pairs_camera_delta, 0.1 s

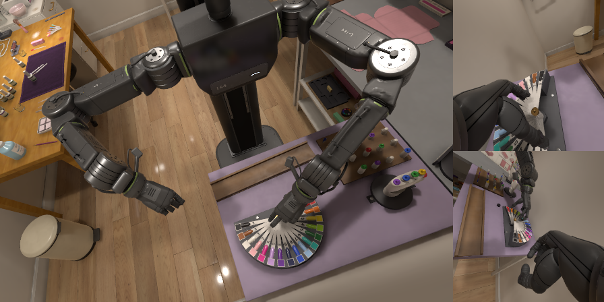R -148 142 654, 21 47 86, 90 25 -35, 6, tips 15 26 91, 15 53 92, 5 37 62, -8 34 56, -18 33 50. L 166 179 701, 8 38 92, 67 -70 23, 77, tips 13 5 105, 19 -83 106, 5 -86 105, -8 -34 56, -17 -33 50. Base. Camera 809, -20 -47 -86

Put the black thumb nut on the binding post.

R: position x=+0 y=+0 z=+0 rotation rx=+0.0 ry=+0.0 rz=+0.0 thumb thumb_x=+0 thumb_y=+0 thumb_z=+0 index index_x=+0 index_y=+0 index_z=+0 middle middle_x=+0 middle_y=+0 middle_z=-1 ring ring_x=+0 ring_y=+0 ring_z=-1 little little_x=+0 little_y=+0 little_z=+0 | L: position x=+34 y=-27 z=+18 rotation rx=+0.1 ry=+7.9 rz=+10.8 grip=-8 thumb thumb_x=+0 thumb_y=-5 thumb_z=+1 index index_x=+1 index_y=+1 index_z=-1 middle middle_x=+0 middle_y=+4 middle_z=+0 ring ring_x=+0 ring_y=+0 ring_z=-1 little little_x=-1 little_y=+0 little_z=+0 | base forward=+0 left=+0 turn_left=+0.0
